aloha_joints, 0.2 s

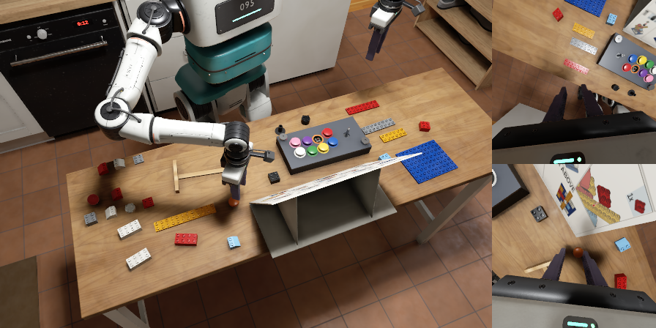R joints 73 51 -83 102 -102 86 15, 453 -245 70, 0 0 -100, 59 -80 0, 43. L joints 104 79 -90 120 -80 100 -121, 360 360 233, 0 0 -100, 30 -95 0, 37. Torso joints 389. Base. Camera 928 -543 1046, -46 31 -83, 57 82 -1
[1.822, 1.377, -1.577, 2.087, -1.405, 1.753, -2.107, 0.29, 1.266, 0.882, -1.442, 1.788, -1.778, 1.509, 0.264, 0.33, 0.389, 0.000, 0.000, 0.000]

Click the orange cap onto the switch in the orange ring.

[1.822, 1.376, -1.578, 2.086, -1.405, 1.753, -2.107, 0.29, 1.237, 0.909, -1.452, 1.763, -1.795, 1.469, 0.196, 0.34, 0.389, 0.000, 0.000, 0.000]
